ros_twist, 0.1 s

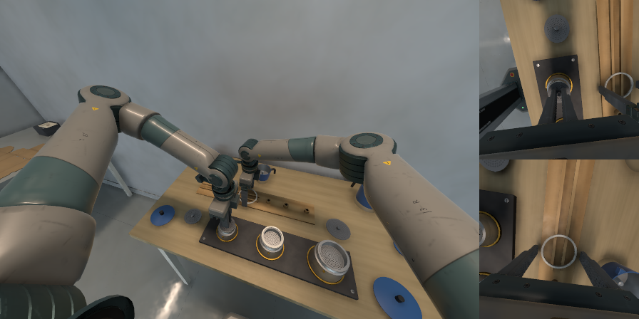R 617 114 30, 0 0 -100, 100 -5 0, 107. L 428 152 86, 0 0 -100, 100 -5 0, 12. Base. Camera 139 25 639, 75 20 -63, 26 -96 0

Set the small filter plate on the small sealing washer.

right_twist: {linear: {x: 0.002, y: 0.007, z: -0.002}, angular: {x: 0.00, y: 0.00, z: 0.00}}
right_gripper: {position: 0.085}
left_twist: {linear: {x: -0.008, y: 0.004, z: 0.001}, angular: {x: -0.02, y: 0.02, z: 0.00}}
left_gripper: {position: 0.033}
cmd_vel: {linear: {x: 0.000, y: 0.000}, angular: {z: 0.00}}
